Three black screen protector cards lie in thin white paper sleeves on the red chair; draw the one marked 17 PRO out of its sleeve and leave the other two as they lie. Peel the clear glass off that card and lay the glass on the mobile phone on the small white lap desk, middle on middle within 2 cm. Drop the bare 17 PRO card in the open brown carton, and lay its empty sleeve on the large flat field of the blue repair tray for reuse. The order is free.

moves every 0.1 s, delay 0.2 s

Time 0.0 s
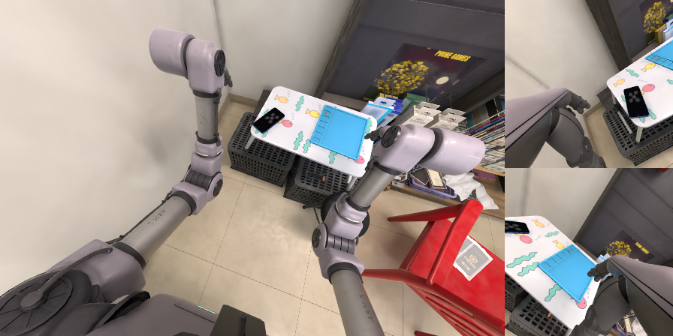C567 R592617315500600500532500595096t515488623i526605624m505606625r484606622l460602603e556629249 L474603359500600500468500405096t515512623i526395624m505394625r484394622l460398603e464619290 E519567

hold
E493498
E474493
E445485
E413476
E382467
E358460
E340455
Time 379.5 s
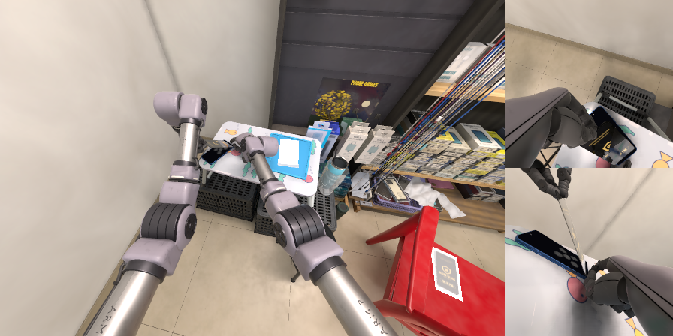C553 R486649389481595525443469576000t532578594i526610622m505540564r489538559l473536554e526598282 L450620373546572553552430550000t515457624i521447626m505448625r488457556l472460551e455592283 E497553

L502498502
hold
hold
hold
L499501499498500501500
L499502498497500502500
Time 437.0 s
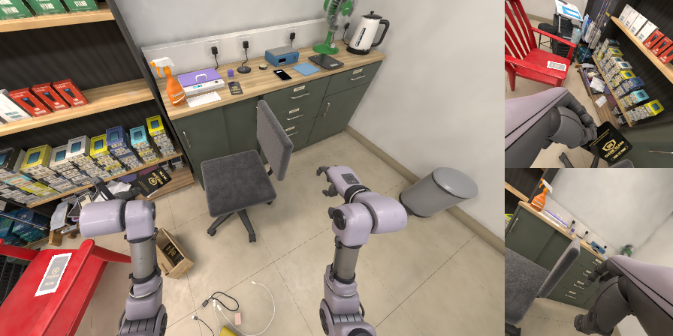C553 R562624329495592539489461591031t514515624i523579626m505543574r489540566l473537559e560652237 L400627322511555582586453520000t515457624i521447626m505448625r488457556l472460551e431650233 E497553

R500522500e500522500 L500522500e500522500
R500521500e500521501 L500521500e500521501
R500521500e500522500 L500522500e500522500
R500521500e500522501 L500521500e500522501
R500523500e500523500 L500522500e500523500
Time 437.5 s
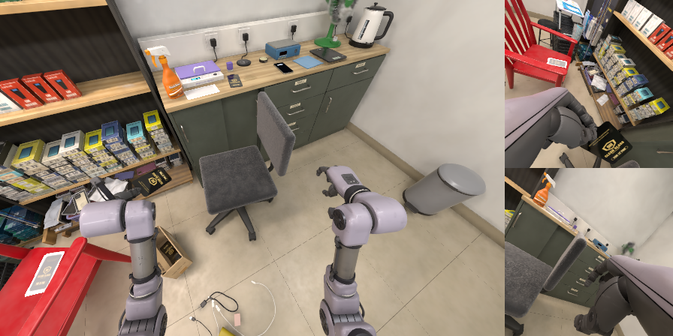C553 R562624329495592539489461591031t514515624i523579626m505543574r489540566l473537559e560651237 L400627322511555582586453520000t515457624i521447626m505448625r488457556l472460551e431649233 E497553

R500522500e500522500 L500521500e500522500
R500523500e500522499 L500523500e500522499
R500520500e500521501 L500520500e500521500
R500522500e500522500 L500522500e500522500
R500520500e500521501 L500521500e500521501
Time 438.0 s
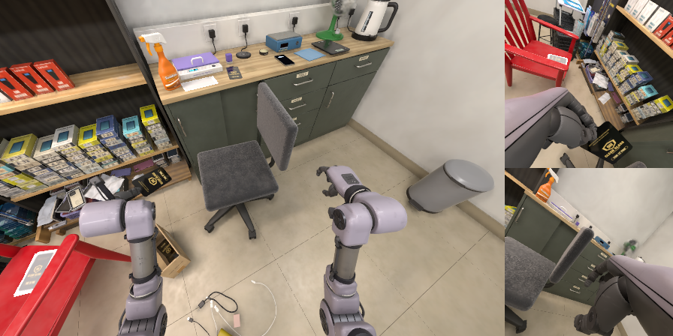C553 R562624329495592539489461591031t514515624i523579626m505543574r489540566l473537559e560651237 L400627322512555582586453520000t515457624i521447626m505448625r488457556l472460551e431649233 E497553

R500521500e500522500 L500522500e500522500
R500522500e500522500 L500522500e500522500
R500522500e500522500 L500521500e500522500
R500522500e500522500 L500521500e500522500
R500521500e500522501 L500521500e500522501
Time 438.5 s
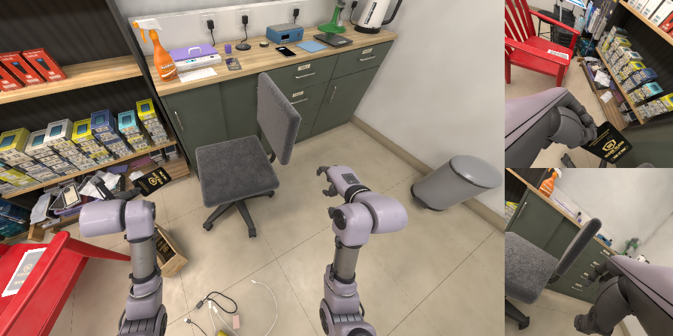C553 R562624329495592539489461591031t514515624i523579626m505543574r489540566l473537559e560652238 L400627322511555582586453520000t515457624i521447626m505448625r488457556l472460551e431650233 E497553

R500518500e500521504 L500518500e500521503
R500512500e500517505 L500513500e499517504
R500508500e500511503 L500508500e499510503
hold
hold
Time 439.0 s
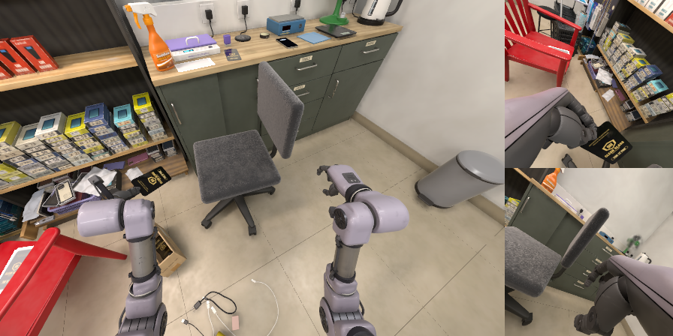C553 R562622329495592539489461591031t514515624i523579626m505543574r489540566l473537559e560651239 L400625322512555582586453520000t515457624i521447626m505448625r488457556l472460551e430648234 E497553

R500501500 L500501500
hold
hold
L489516492494498503500
L479531484488497506500
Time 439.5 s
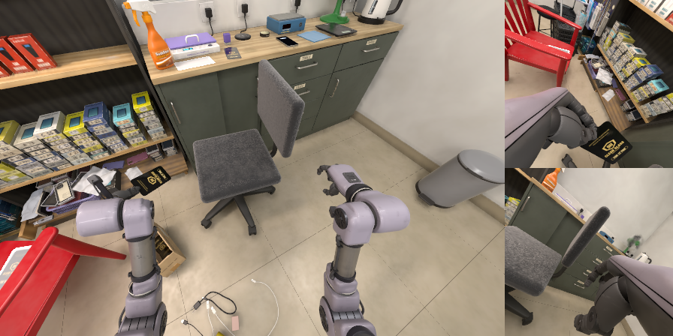C553 R562622329495592539489461591031t514515624i523579626m505543574r489540566l473537559e560650239 L400625322511555582586453520000t515457624i521447626m505448625r488457556l472460551e431648234 E497553

L473539479485496508500
L472539479484496508500
L473538480484496508500
L474538481485496508500
L474540481485496508500
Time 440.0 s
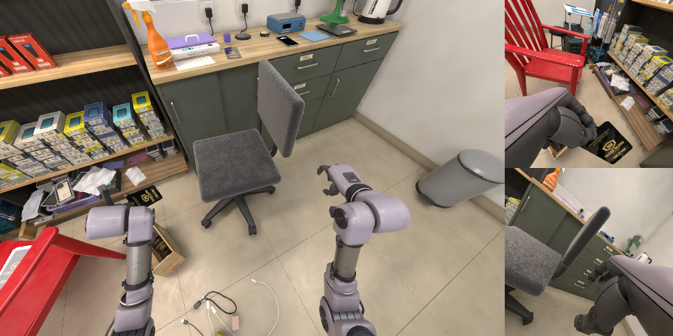C553 R562623329495592539489461591031t514515624i523579626m505543574r489540566l473537559e560650239 L387644312499574567589471534000t515457624i521447626m505448625r488457556l472460551e423650224 E497553

L475539481485496508500
L478540483486497507500
L482541487488497506500
L487542491491497505500
L491543493492498504500
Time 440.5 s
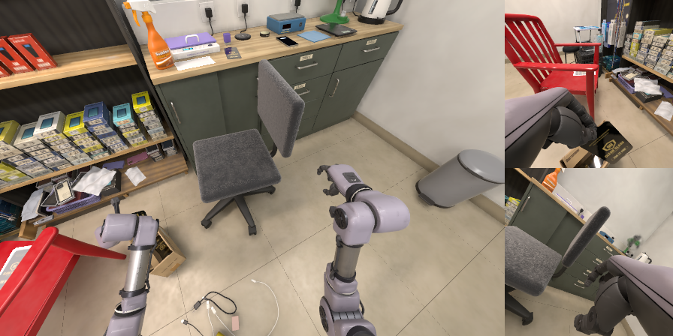C553 R562623329495592539489461591031t514515624i523579626m505543574r489540566l473537559e560650239 L375665302485588546589492544000t515457624i521447626m505448625r488457556l472460551e420651217 E497553

L493544494493498504500
L494541495494498503500
L496527497496499502500
hold
hold
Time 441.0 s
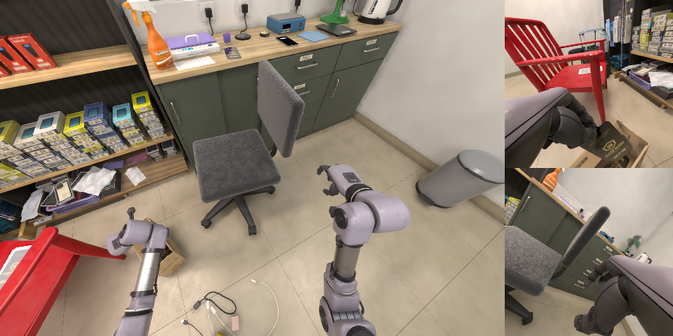C553 R562623329495592539489461591031t514515624i523579626m505543574r489540566l473537559e560650239 L370685299479591534588503547000t515457624i521447626m505448625r488457556l472460551e424652216 E497553

L500499500
L500503499
L500518499
L500535499500499500500
L501546499
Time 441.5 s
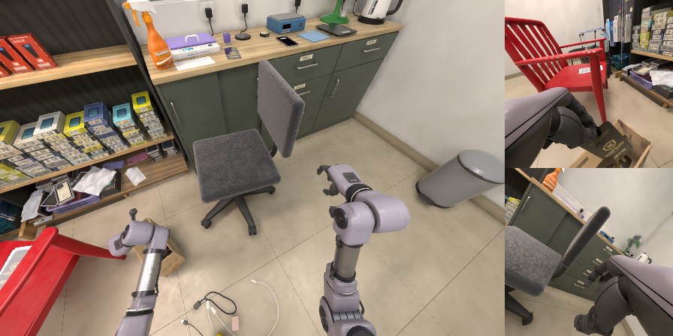C553 R562623329495592539489461591031t514515624i523579626m505543574r489540566l473537559e560650239 L370688299479591535588503548000t515457624i521447626m505448625r488457556l472460551e424652215 E497553

L501550500
L500551500
L500549500
L500546500
L500541500
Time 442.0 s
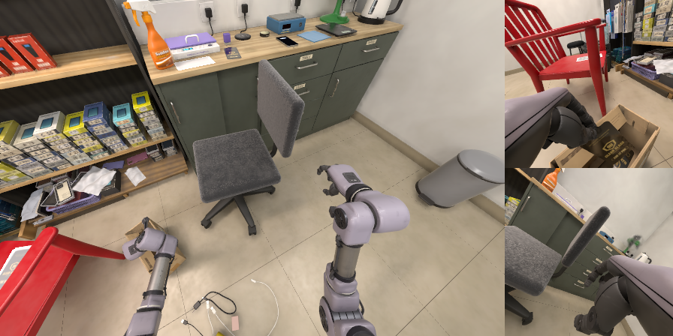C553 R562623329495592539489461591031t514515624i523579626m505543574r489540566l473537559e560650239 L370713299478591534588503548000t515457624i521447626m505448625r488457556l472460551e428653219 E497553

L500534500
L500528500
L500520500
L500513500t503477490i499516493m500510495
L500507500t501492497i500506498m500504498
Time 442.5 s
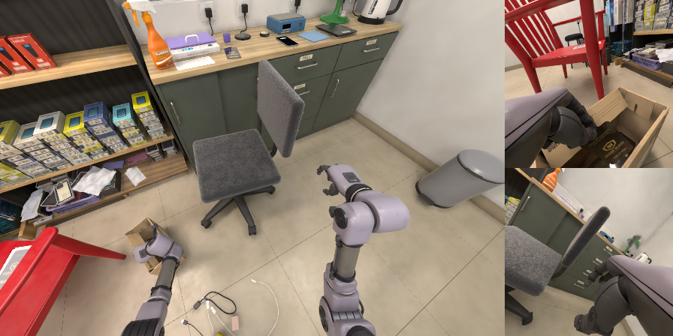C553 R562623329495592539489461591031t514515624i523579626m505543574r489540566l473537559e560650239 L370730299478591534588503548000t515457624i521447626m505448625r488457556l472460551e430651227 E497553

Lt500501500i500499500m500500499
Lm500499500
Li500499500
Lt500500499m500499500
Lt500502500i500498500m500497500
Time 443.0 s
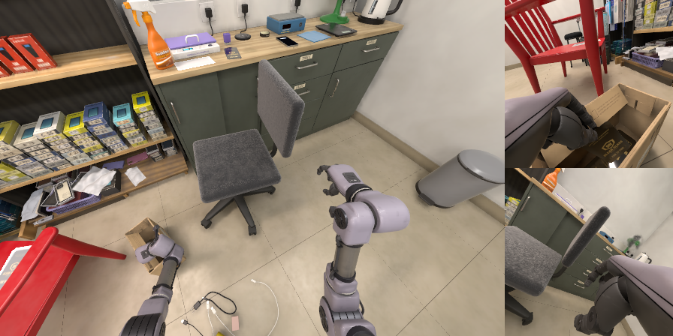C553 R562623329495592539489461591031t514515624i523579626m505543574r489540566l473537559e560650239 L371731299478591534588503548000t515459625i521445626m505447626r488457556l472460551e430650228 E497553

Lt500507499i501490500m500493499r500501503l500501502
Lt500510500i501491499m500491500r500501505l500501504
Lt500511500i501491499m500490500r500501505l500501505
Lt500511500i501492499m500490500r500501506l500501505
Lt500509500i501493500m500492500r500501505l500501504
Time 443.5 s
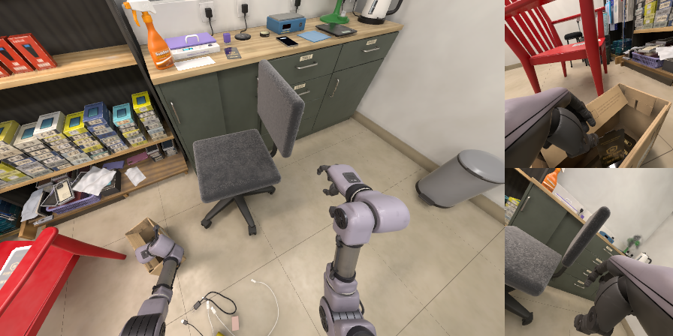C553 R562623329495592539489461591031t514515624i523579626m505543574r489540566l473537559e560650239 L371731299478591534588503548018t515469624i522436625m505437625r488458560l473461554e430650228 E497553

Lr500501504l500501503
hold
hold
Ll500500501
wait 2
L500482500t500501500i500498500m500498500
L500463500
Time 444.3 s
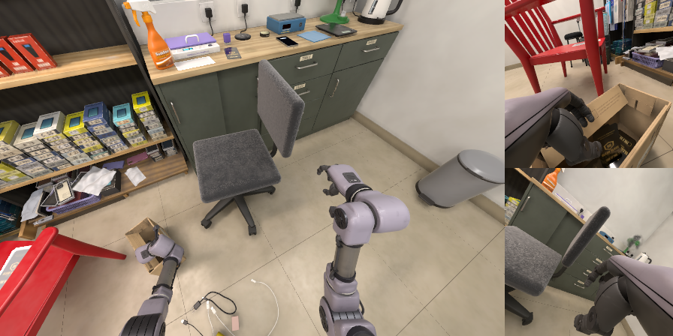C553 R562623329495592539489461591031t514515624i523579626m505543574r489540566l473537559e560650239 L371731299478591534588503548034t515478624i523429625m505429625r489460566l473462560e430650228 E497553

L500452499500501500500t500502500i500497500m500497500
L501451496i500499500m500499500
L505449493t500505500i500496500m500496500
L509449489t500502500i500499500m500499500
L511449486t500504500i500496500m500496500
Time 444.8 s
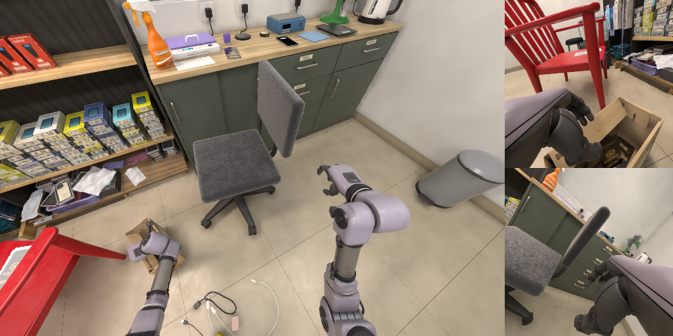C553 R562623329495592539489461591031t514515624i523579626m505543574r489540566l473537559e560650239 L371709297479591535588502547040t515481624i523425625m505425625r489460566l473462560e428653216 E497553

L512448483t500501500i500499500m500499500
L513447482t500504500i500496500m500496500
L513447482t500501500i500499500m500499500
L512448483t500504500i500496500m500496500
L512450484t500507500i501493500m500494500
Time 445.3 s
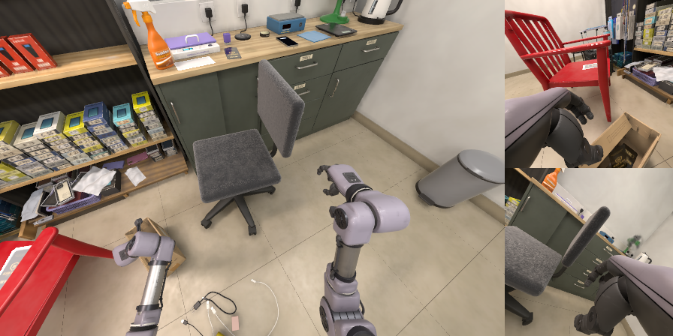C553 R562623329495592539489461591031t514515624i523579626m505543574r489540566l473537559e560650239 L378683289479591535588502547049t515485624i523421625m505421625r489460566l473462560e427654206 E497553

L508469489t500508500i501492500m500493500
L503488496m500495500
Li500498500
hold
hold
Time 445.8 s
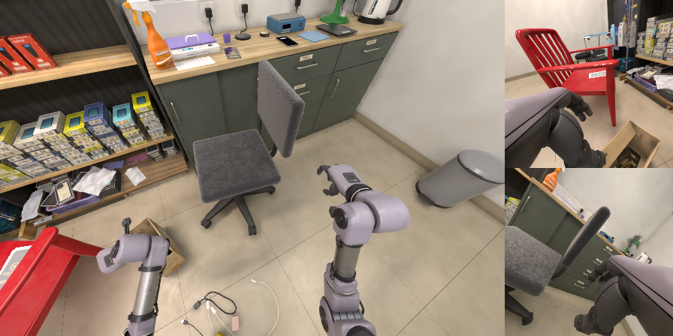C553 R562623329495592539489461591031t514515624i523579626m505543574r489540566l473537559e560650239 L381669284479591535588502547064t515493624i524413625m505414625r489460566l473462560e427654204 E497553

hold
hold
hold
hold
hold
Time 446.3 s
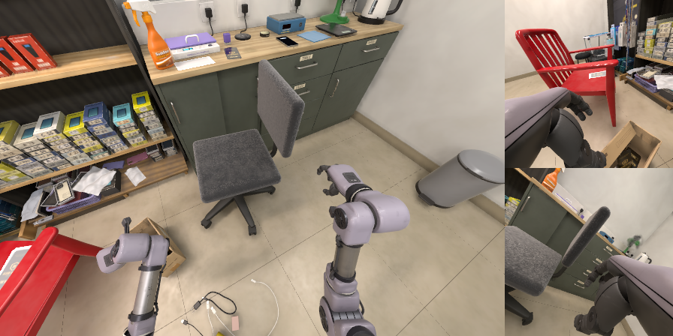C553 R562623329495592539489461591031t514515624i523579626m505543574r489540566l473537559e560650239 L381669284479591535588503548065t515493624i524413625m505413625r489460566l473462560e427654204 E497553

hold
hold
hold
hold
hold
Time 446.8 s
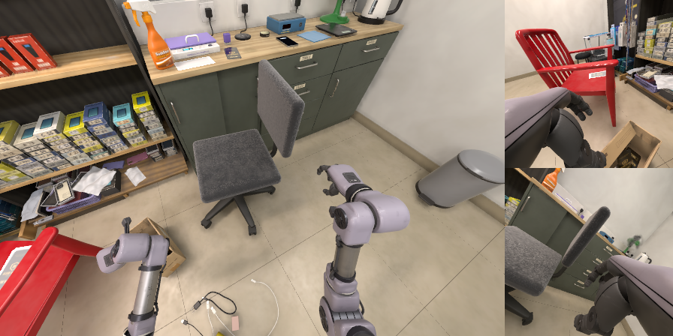C553 R562623329495592539489461591031t514515624i523579626m505543574r489540566l473537559e560650239 L381669284479591535588503548065t515493624i524413625m505413625r489460566l473462560e427654204 E497553

done
